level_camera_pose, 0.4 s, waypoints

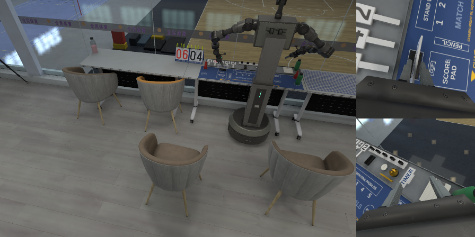R 1349 1308 2584, -34 71 62, 88 0 48, 72. L 570 1451 2638, 49 86 -12, -23 0 -97, 21. Base. Camera 2269, 0 67 74, 100 0 0
R837827896466571562588500548072 L642863910549586488477500403021 B500500500

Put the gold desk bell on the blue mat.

R835829897466571562588500548080 L643860910549587489477500403027
